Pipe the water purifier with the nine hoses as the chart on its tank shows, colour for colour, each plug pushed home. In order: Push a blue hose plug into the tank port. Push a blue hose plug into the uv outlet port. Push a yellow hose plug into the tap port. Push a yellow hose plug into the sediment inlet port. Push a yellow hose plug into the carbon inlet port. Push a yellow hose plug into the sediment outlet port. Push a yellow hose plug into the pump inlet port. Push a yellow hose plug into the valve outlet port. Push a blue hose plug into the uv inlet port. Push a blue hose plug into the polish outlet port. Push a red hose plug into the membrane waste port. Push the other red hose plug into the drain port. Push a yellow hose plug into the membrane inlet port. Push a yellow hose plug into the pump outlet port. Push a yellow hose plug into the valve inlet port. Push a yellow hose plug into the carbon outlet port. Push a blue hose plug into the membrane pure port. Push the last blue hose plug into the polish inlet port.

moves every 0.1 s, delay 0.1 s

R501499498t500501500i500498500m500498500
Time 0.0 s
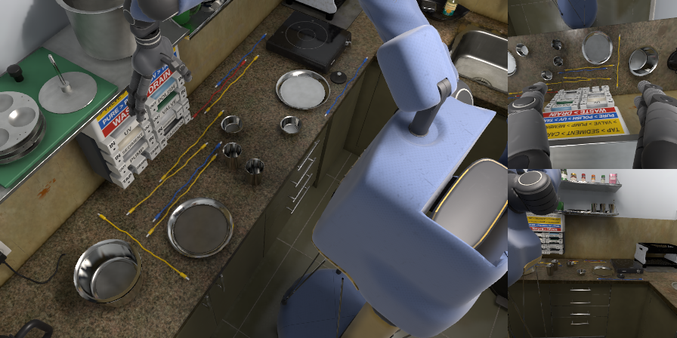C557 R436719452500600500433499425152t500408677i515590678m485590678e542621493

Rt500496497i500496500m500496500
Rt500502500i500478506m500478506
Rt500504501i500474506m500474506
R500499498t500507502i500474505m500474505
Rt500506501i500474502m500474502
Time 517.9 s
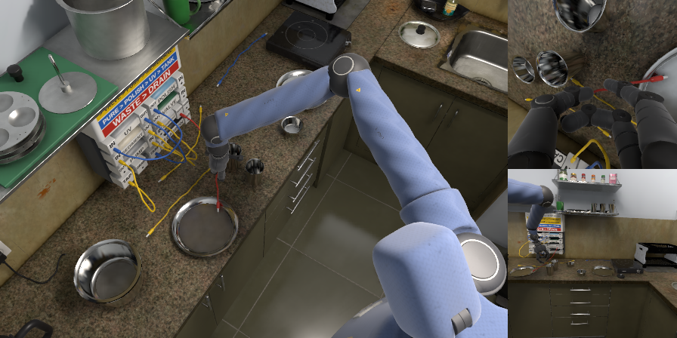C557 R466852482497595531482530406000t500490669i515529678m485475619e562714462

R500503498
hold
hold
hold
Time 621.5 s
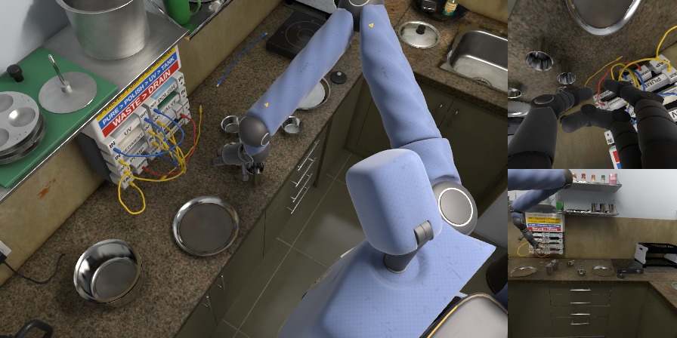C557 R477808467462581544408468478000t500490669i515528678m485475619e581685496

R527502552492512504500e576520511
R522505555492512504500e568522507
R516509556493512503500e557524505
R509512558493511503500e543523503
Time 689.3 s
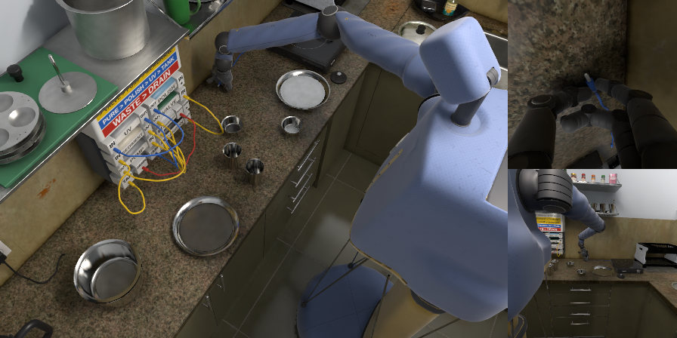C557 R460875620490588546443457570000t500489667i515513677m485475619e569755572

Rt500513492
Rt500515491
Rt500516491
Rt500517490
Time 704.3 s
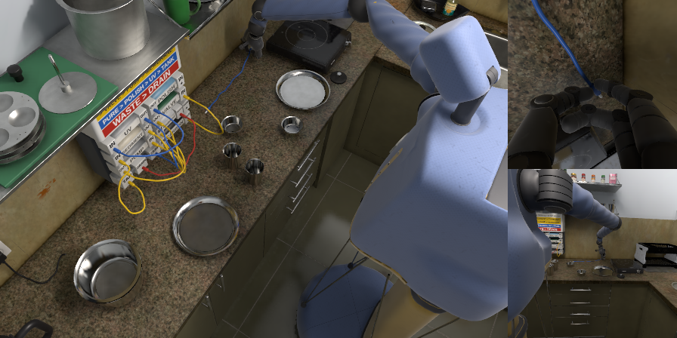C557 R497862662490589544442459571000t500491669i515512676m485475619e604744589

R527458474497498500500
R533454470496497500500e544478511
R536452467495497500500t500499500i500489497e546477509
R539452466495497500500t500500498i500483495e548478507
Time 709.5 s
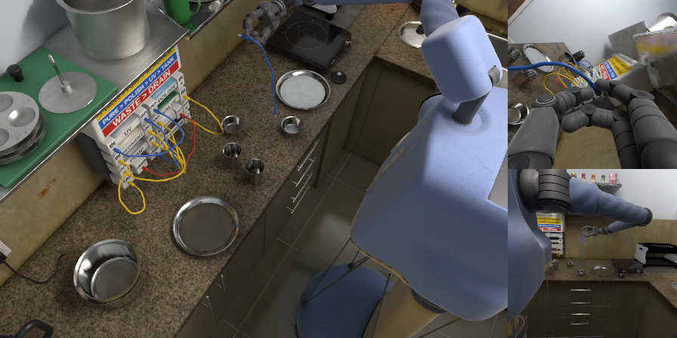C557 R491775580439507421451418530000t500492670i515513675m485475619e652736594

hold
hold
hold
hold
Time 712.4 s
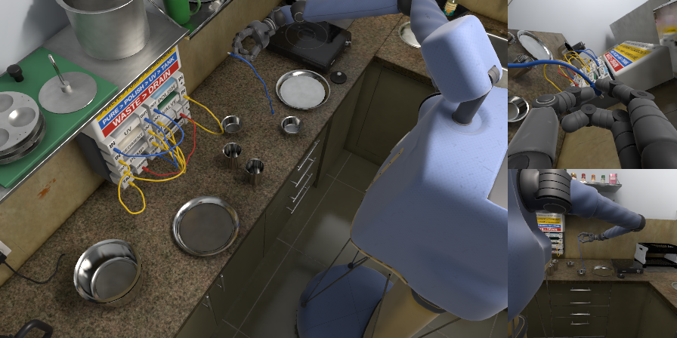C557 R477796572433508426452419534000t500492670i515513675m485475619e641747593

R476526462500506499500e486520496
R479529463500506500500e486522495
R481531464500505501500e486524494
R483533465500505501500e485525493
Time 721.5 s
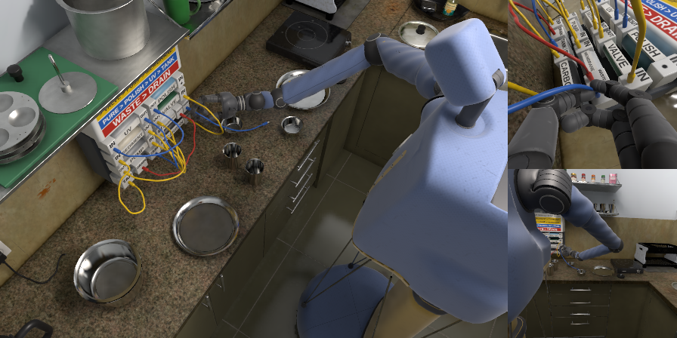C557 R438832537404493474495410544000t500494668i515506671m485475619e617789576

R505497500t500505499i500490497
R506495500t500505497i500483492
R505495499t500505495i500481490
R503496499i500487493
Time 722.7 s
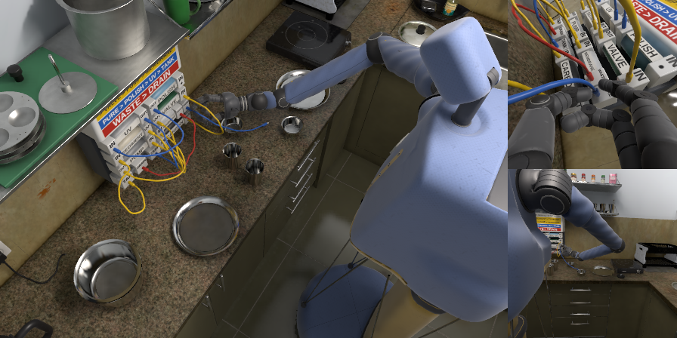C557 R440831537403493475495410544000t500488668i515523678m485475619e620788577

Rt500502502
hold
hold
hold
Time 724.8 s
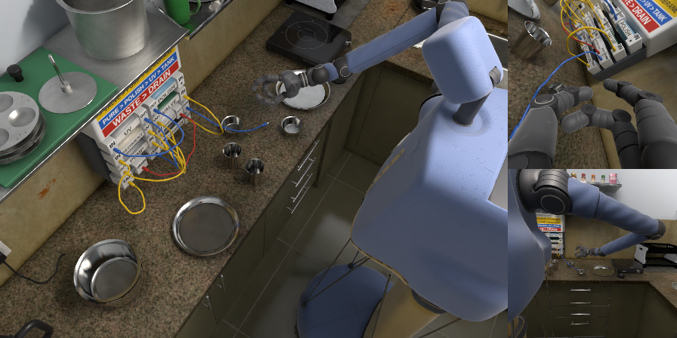C557 R506827559405525481468424556000t500490670i515528678m485475619e683749586

R548484521495504484500
R546483521496504485500
R543485519496505486500
R537486516497505488500
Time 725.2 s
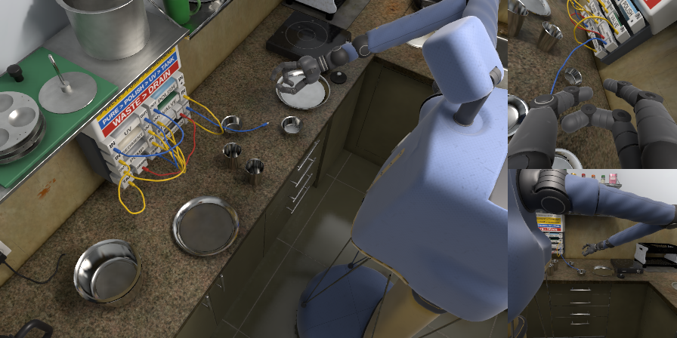C557 R526821568411543485458435564000t500490670i515528678m485475619e701734581

R529489513498504491500
R522491510498503492500
R515493506498502494500
R510495503
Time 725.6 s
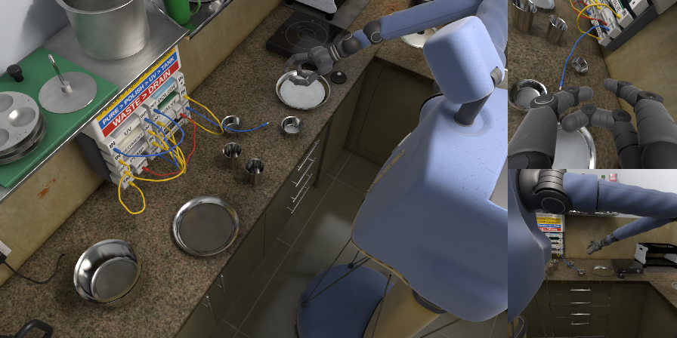C557 R537818572416553488454443568000t500490670i515528678m485475619e709727577

R505498500500500499500
R501498499
hold
hold
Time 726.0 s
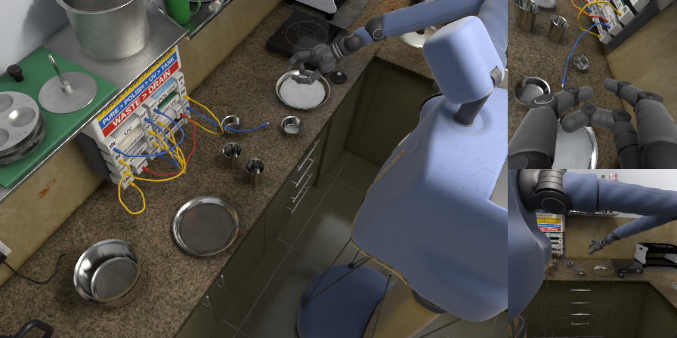C557 R538818573416553488454443568000t500490670i515528678m485475619e710726577

hold
B500505502
B499513505
B497523508
B496533512
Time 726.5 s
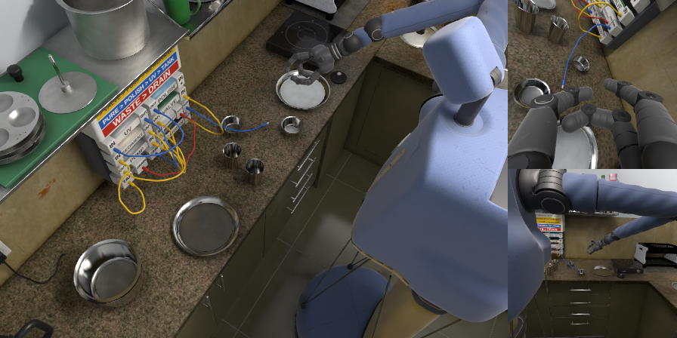C557 R535818570416553487453443568000t500490670i515528678m485475619e705726573

B496543515
B495550518
B494557520
B493562523
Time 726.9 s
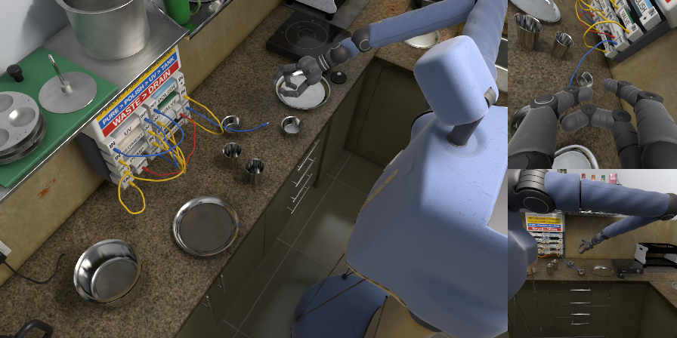C557 R518818548417553483450443565000t500490670i515528678m485475619e687726559

B492566524
B492569525
B492572526
B492572526
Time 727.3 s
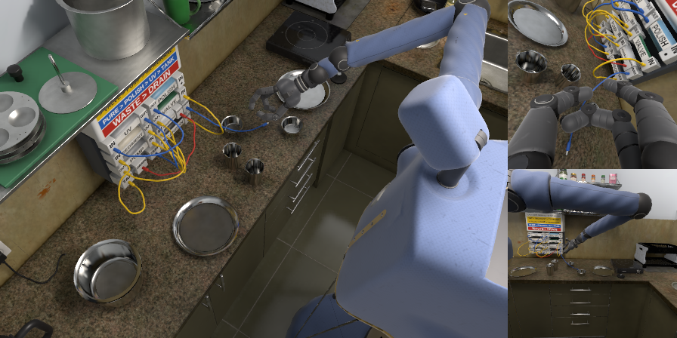C557 R496818515419553477446443562000t500490670i515528678m485475619e663726537

B492570525
B492566524
B493562522
B494556520
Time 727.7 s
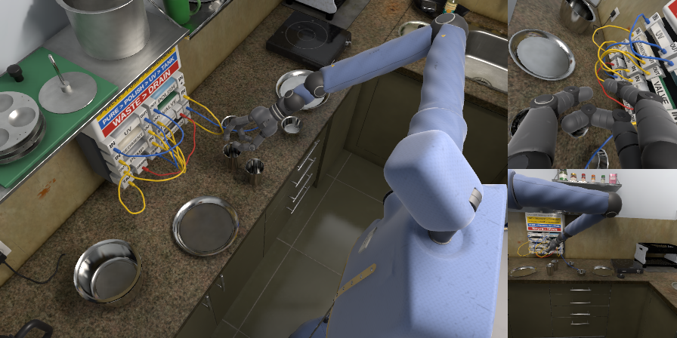C557 R475818479420554472441443558000t500490670i515528678m485475619e641726514

B495549518
B495542516
B496533512
B498523508
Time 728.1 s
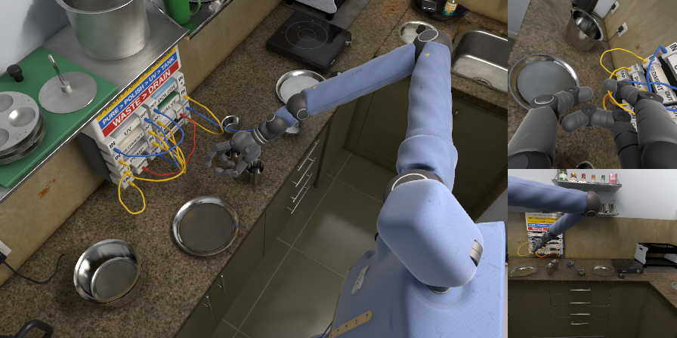C557 R462818454422554468438443555000t500490670i515528678m485475619e627726498

B499513505
hold
R501499500
hold
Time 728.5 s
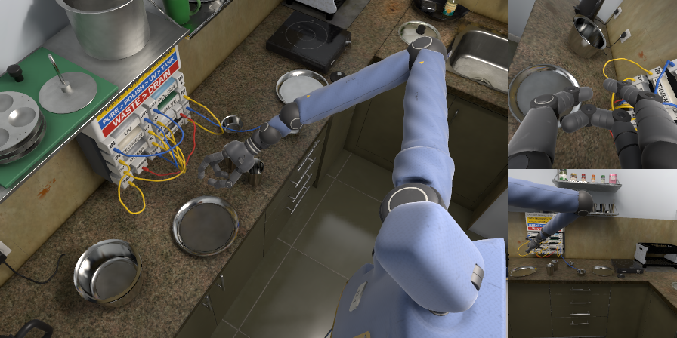C557 R460818448422554467438443554000t500490670i515528678m485475619e625726495

hold
hold
hold
hold
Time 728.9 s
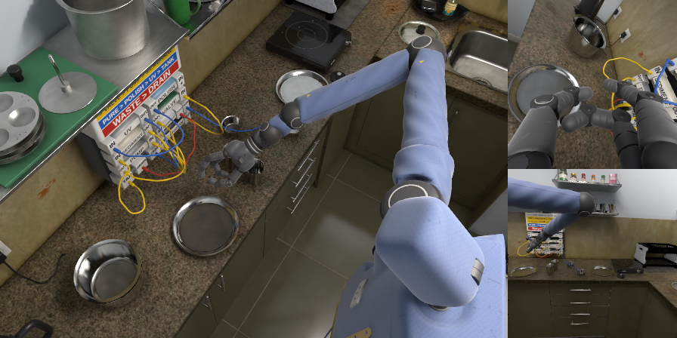C557 R460818448422553467438443554000t500490670i515528678m485475619e625726496

hold
R503500503500501499500
R506501508500502497500
R510504516500503493500
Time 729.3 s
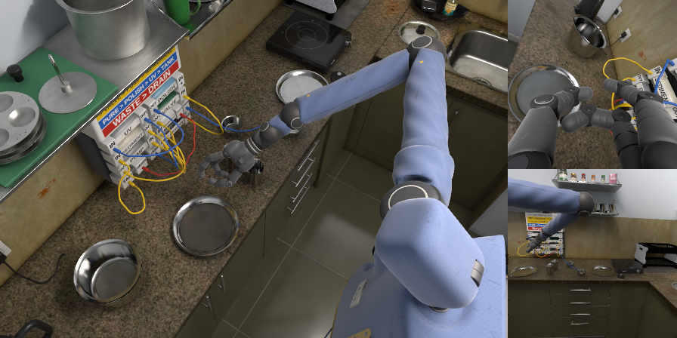C557 R460818449423554468438444554000t500490670i515528678m485475619e626726495

R513506524501505491500
R517510533501507488500
R521513539501509485500
R522513543502510484500
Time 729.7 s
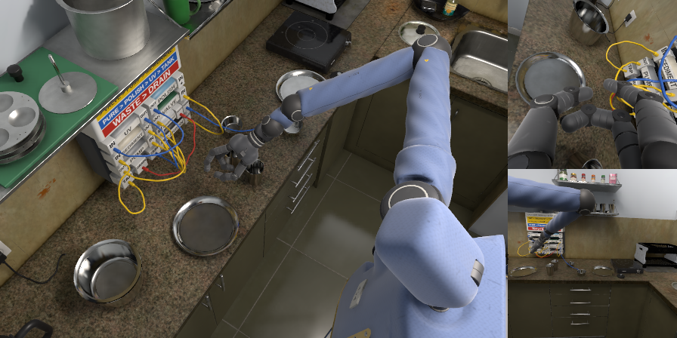C557 R466823461429565474435453559000t500490670i515528678m485475619e629723495

R523514545502511484500
R523515545503511484500
R523515545504512485500
R522515544504512485500
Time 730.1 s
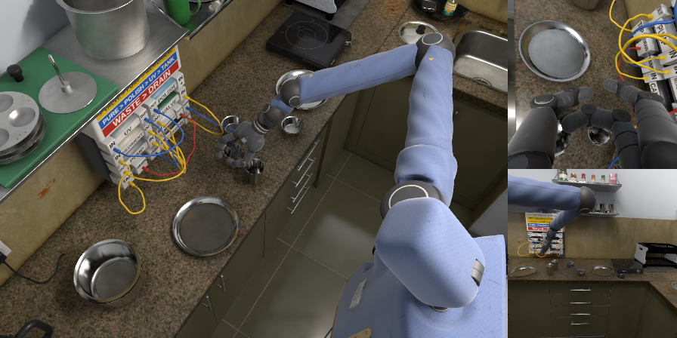C557 R476830480441580485436465568000t500490670i515528678m485475619e629722495

R523515545504513485500
R523516545505513486500
R522516544506513487500
R522517542506514487500
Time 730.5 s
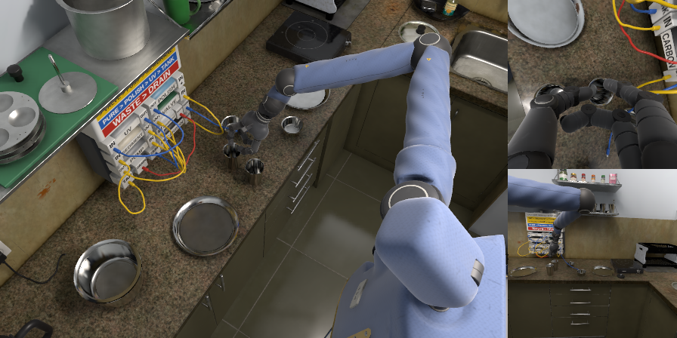C557 R486837500457590499443474578000t500490670i515528678m485475619e626724495

R522517543507514487500
R522518544507514488500
R521519544508514488500
R521519543509514489500
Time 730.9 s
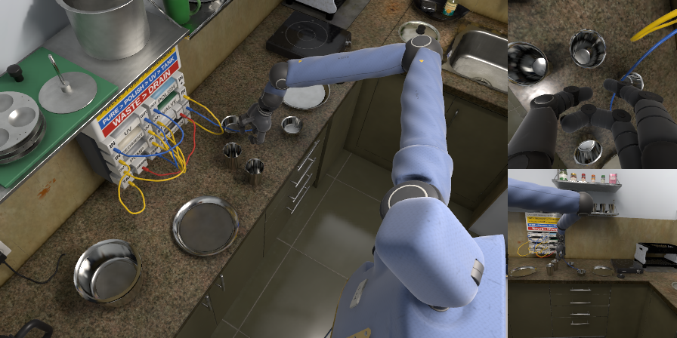C557 R496845519474596513455476586000t500490670i515528678m485475619e620728497

R521520543509513489500
R522521542509513490500e476513504
R520522539509513491500
R518521537510512492500
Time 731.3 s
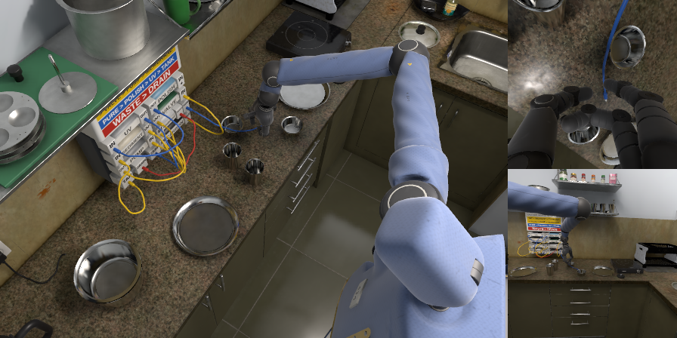C557 R505855537491596527468472591000t500490670i515528678m485475619e612733498

R516521530509510493500
R511519523507507495500
R508517516505505497500
R505513509504503498500
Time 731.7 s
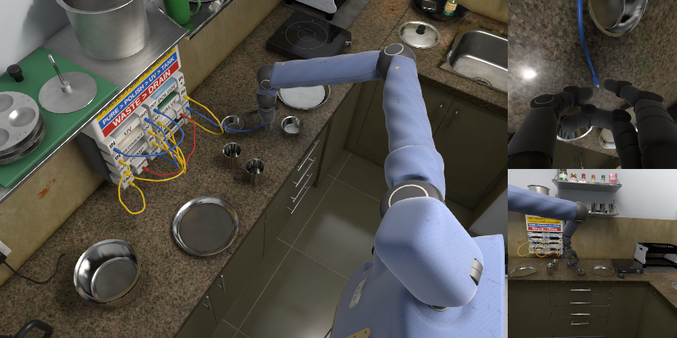C557 R511864550503593536477465591000t500490670i515528678m485475619e605738499

R502508502
R500503499
R501500499
hold
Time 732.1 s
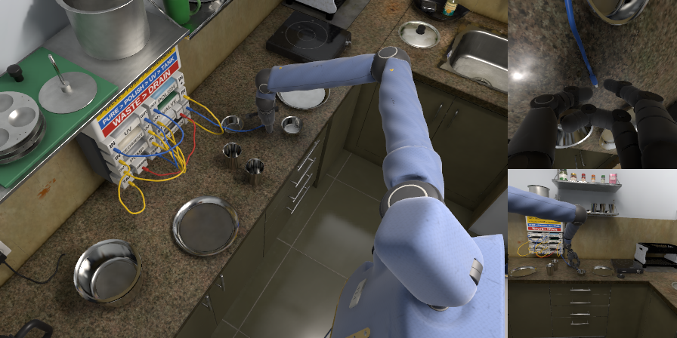C557 R512867552505592538479463591000t500490670i515528678m485475619e604739499

hold
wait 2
R500497498
hold
hold
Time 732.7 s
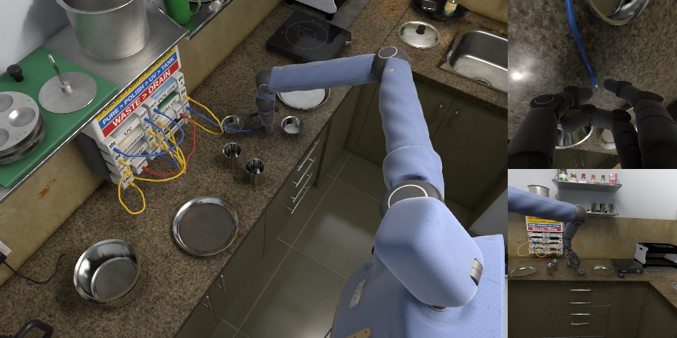C557 R512867552505592539479463591000t500490670i515528678m485475619e604739499

hold
R500500500498501502500
R500503501496501504500
R500508502495501507500
R499512503494500508500
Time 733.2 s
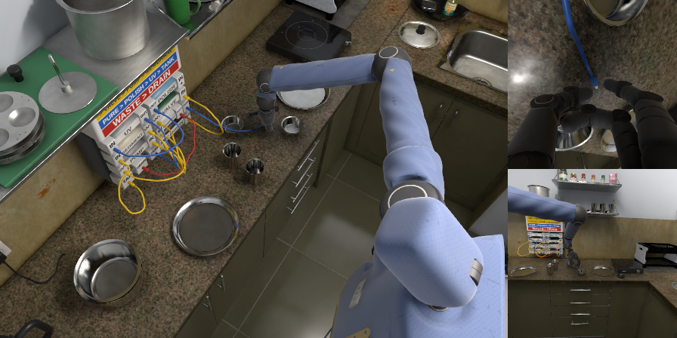C557 R511869552502594535481466592000t500490670i515528678m485475619e605739498

R499511502495500506500
R499509500497500504500
R500506499
R501503499
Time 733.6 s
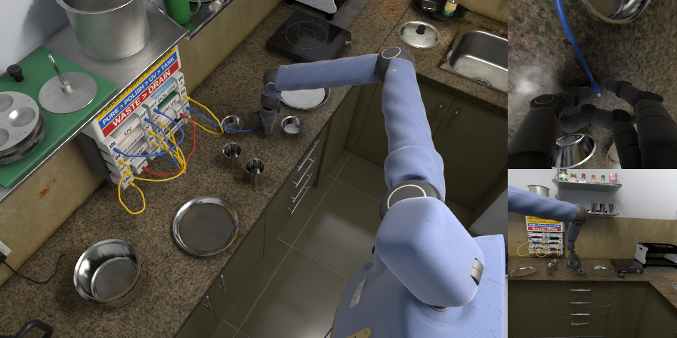C557 R510874553495595529483470594000t500490670i515528678m485475619e607739498

hold
hold
hold
Ri500483498
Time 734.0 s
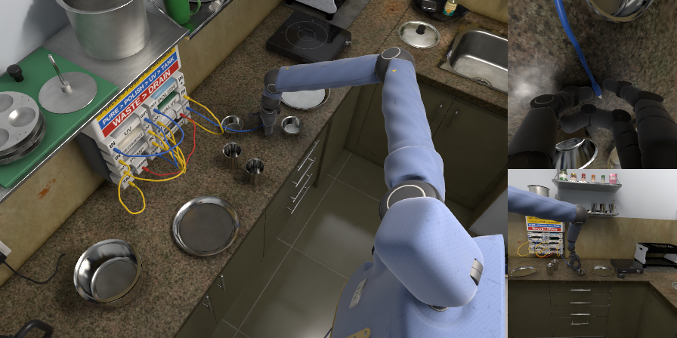C557 R511875553495595529484470594000t500490670i515528678m485475619e607739498

hold
Ri500483497
Rt500502498i500483495
Rt500503496i500481493
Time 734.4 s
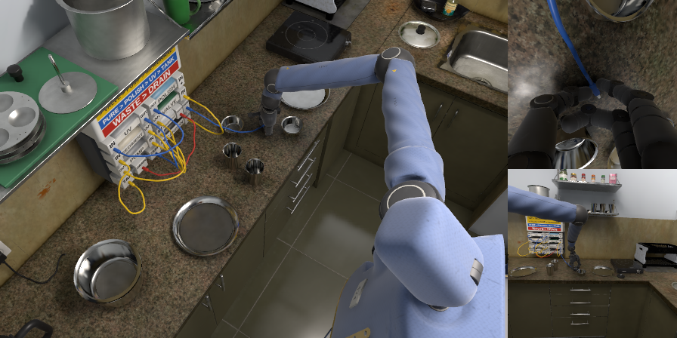C557 R511875554495595529484470594000t500488670i515513677m485475619e607739498

Rt500502496
Rt500504496
Rt500508494
Rt500512493
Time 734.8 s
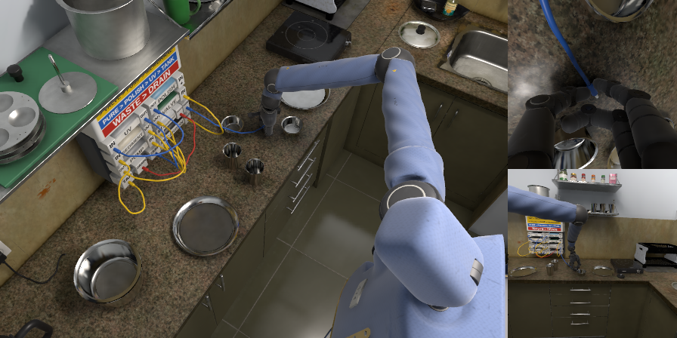C557 R511875554495595529484470594000t500486668i515510676m485475619e607739498

Rt500516491
hold
R500499499
Rt500501504
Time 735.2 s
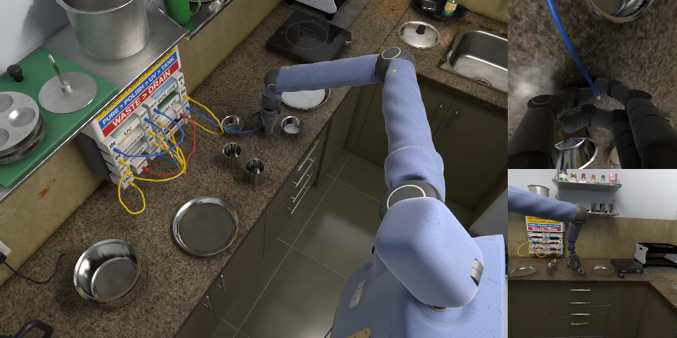C557 R511875553495595529484470594000t500491665i515513677m485475619e607739498

Rt500502503
Rt500503502
Rt500508497
Rt500510494
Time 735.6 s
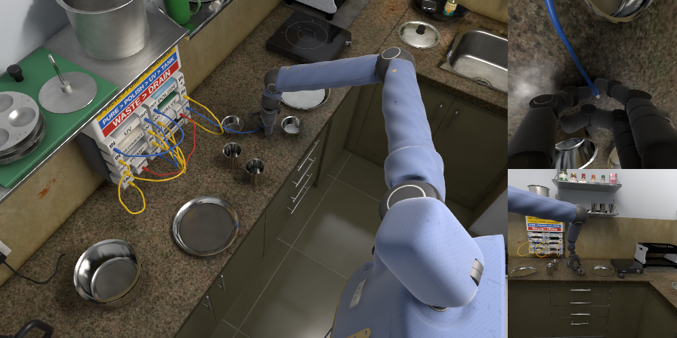C557 R511875554495595530484470594000t500489670i515512677m485475619e607739498

R501496498t500509494
R501491498
R501482497499499500500
R502471494498497501500
